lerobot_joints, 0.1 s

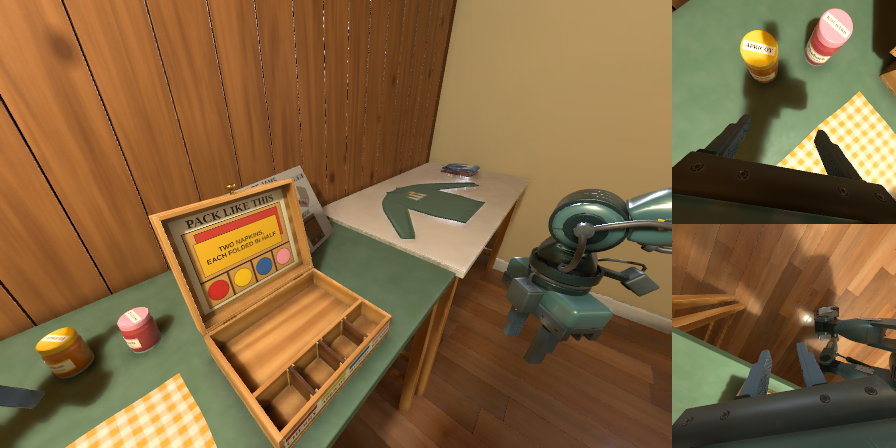R joints -23 126 20 124 -64 67 -48, 358 -300 173, -1 1 -100, -100 0 1, 36. L joints 77 109 -85 118 -90 60 2, 345 490 110, 37 -5 -93, -14 -99 0, 88. Torso joints 351. Base. Camera 121 -4 507, 88 -3 -46, -4 -100 0
{"right_j1.pos": -23.1, "right_j2.pos": 126.1, "right_j3.pos": 20.1, "right_j4.pos": 123.6, "right_j5.pos": -64.2, "right_j6.pos": 67.1, "right_j7.pos": -48.0, "right_grip.pos": 33, "left_j1.pos": 77.2, "left_j2.pos": 108.8, "left_j3.pos": -85.0, "left_j4.pos": 117.9, "left_j5.pos": -90.3, "left_j6.pos": 59.8, "left_j7.pos": 1.6, "left_grip.pos": 80, "t1.pos": 350.9, "forward.pos": 0.0, "left.pos": 0.0, "turn_left.pos": 0.0}

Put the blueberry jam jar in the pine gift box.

{"right_j1.pos": -23.0, "right_j2.pos": 126.1, "right_j3.pos": 20.2, "right_j4.pos": 123.6, "right_j5.pos": -64.0, "right_j6.pos": 67.3, "right_j7.pos": -48.1, "right_grip.pos": 33, "left_j1.pos": 76.3, "left_j2.pos": 112.3, "left_j3.pos": -84.9, "left_j4.pos": 112.8, "left_j5.pos": -91.2, "left_j6.pos": 57.3, "left_j7.pos": 6.9, "left_grip.pos": 80, "t1.pos": 349.7, "forward.pos": 0.0, "left.pos": 0.0, "turn_left.pos": 0.0}
